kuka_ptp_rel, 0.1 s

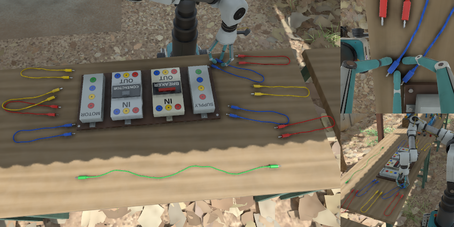R joints 113 8 -111 124 95 -65 142, 394 111 12, 0 0 -100, 87 -49 0, 25, tips 0 -19 200, 16 9 199, -17 9 199. Torso joints 277. Base. Camera 1069 -156 876, -44 2 -90, 8 100 -2

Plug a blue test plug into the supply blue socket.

GRIP(17.4)
SET_thumb({thumb_x 0.0, thumb_y 2.0, thumb_z -0.1})
SET_index({index_x -1.0, index_y -1.0, index_z -0.1})
SET_middle({middle_x 1.0, middle_y -1.0, middle_z -0.2})
